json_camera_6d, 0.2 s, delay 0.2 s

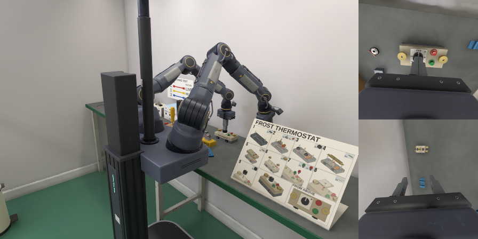R 490 59 1315, 28 83 48, -71 52 -47, 58. L 298 56 1540, 0 95 32, 65 24 -72, 0. Base. Camera 612, 0 -95 -31
{"right": {"position": [0.490, 0.059, 1.315], "rotation": [0.644, 0.209, -0.736, -0.711, 0.521, -0.473], "gripper": 0.058}, "left": {"position": [0.298, 0.056, 1.540], "rotation": [0.762, -0.204, 0.614, 0.647, 0.241, -0.723], "gripper": 0.000}, "base": [0.000, 0.000, 0.000]}

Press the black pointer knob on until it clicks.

{"right": {"position": [0.491, 0.059, 1.316], "rotation": [0.644, 0.209, -0.736, -0.711, 0.520, -0.474], "gripper": 0.058}, "left": {"position": [0.298, 0.052, 1.539], "rotation": [0.762, -0.207, 0.613, 0.647, 0.240, -0.724], "gripper": 0.038}, "base": [0.000, 0.000, 0.000]}
